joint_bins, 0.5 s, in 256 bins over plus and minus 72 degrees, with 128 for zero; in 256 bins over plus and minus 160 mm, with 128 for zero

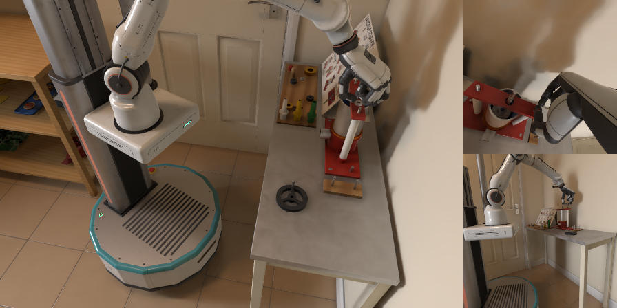R joints -28 24 85 -25 42 14, 698 320 997, -1 1 -100, 98 21 -1, 5, tips 24 47 155, 25 84 157, 9 64 89, -15 60 80, -31 59 73. Torso joints 458. Base. Camera 840 -543 1594, -40 57 -71, 82 57 -1

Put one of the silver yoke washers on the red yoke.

129 130 126 129 127 127 0 128 128 128 128 128 128 128 128 128 128 128 128 128 128 128 128 128 128 128
